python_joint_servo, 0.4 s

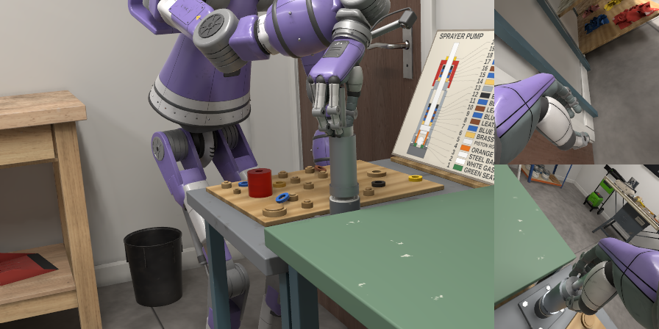R joints 91 14 -42 56 7 -112 94, 648 -248 941, 0 0 -100, 16 -99 0, 27, tips 12 24 124, 24 66 125, 6 66 125, -10 42 57. L joints 17 30 -59 47 -91 -26 151, 197 276 435, 0 0 -100, -100 1 0, 34, tips 15 -22 124, 21 -72 125, 4 -71 126, -12 -72 122. Torso joints 430. Base. Camera 1365 -990 1121, -78 59 -22, 62 78 -7
right.servo_j([1.580, 0.246, -0.741, 0.982, 0.123, -1.947, 1.633])
right.gripper.move(0.027)
right.move_thumb(0.012, 0.024, 0.124)
right.move_index(0.024, 0.066, 0.125)
right.move_middle(0.006, 0.066, 0.125)
right.move_ring(-0.010, 0.042, 0.057)
left.servo_j([0.302, 0.524, -1.034, 0.828, -1.587, -0.451, 2.638])
left.gripper.move(0.034)
left.move_thumb(0.015, -0.022, 0.124)
left.move_index(0.021, -0.072, 0.125)
left.move_middle(0.004, -0.071, 0.126)
left.move_ring(-0.012, -0.072, 0.122)
torso.move(0.430)
base.move(0.000, 0.000, 0.000)

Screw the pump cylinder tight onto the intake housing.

right.servo_j([1.671, 0.138, -0.706, 0.710, 0.079, -1.960, 1.792])
right.gripper.move(0.012)
right.move_thumb(0.019, 0.051, 0.115)
right.move_index(0.022, 0.055, 0.122)
right.move_middle(0.006, 0.055, 0.121)
right.move_ring(-0.011, 0.043, 0.056)
left.servo_j([0.302, 0.524, -1.034, 0.828, -1.587, -0.450, 2.639])
left.move_thumb(0.015, -0.022, 0.125)
left.move_index(0.021, -0.071, 0.125)
left.move_middle(0.004, -0.072, 0.126)
left.move_ring(-0.012, -0.073, 0.122)
